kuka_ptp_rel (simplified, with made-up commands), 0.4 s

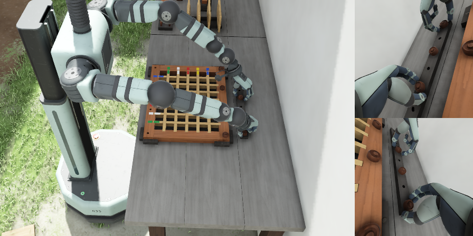R joints 101 16 28 50 0 -30 -56, 686 -174 26, -1 1 -100, 76 65 0, 32, tips 12 17 104, 20 61 105, 5 62 105, -8 34 55. L joints 105 -8 14 52 2 -18 -18, 685 30 27, -1 0 -100, -91 42 1, 32, tips 13 -17 104, 20 -61 105, 5 -62 105, -8 -34 55. Torso joints 636. Base. Camera 439 -1087 1160, -2 65 -76, 100 4 1

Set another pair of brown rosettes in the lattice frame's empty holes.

R: PTP_REL {A1 -0.04, A2 -0.02, A3 0.00, A4 -0.08, A5 -0.01, A6 -0.04, A7 0.01}
R: GRIP(23.0)
R: SET_thumb({thumb_x 0.0, thumb_y 4.9, thumb_z 0.0})
R: SET_index({index_x 0.0, index_y -5.2, index_z 0.0})
R: SET_middle({middle_x 0.0, middle_y -4.9, middle_z -0.1})
L: PTP_REL {A1 -0.07, A2 -0.07, A3 0.00, A4 0.06, A5 0.03, A6 0.14, A7 0.04}
L: GRIP(23.3)
L: SET_thumb({thumb_x -0.2, thumb_y -4.9, thumb_z 0.0})
L: SET_index({index_x 0.0, index_y 5.6, index_z 0.0})
L: SET_middle({middle_x 0.0, middle_y 5.6, middle_z -0.1})
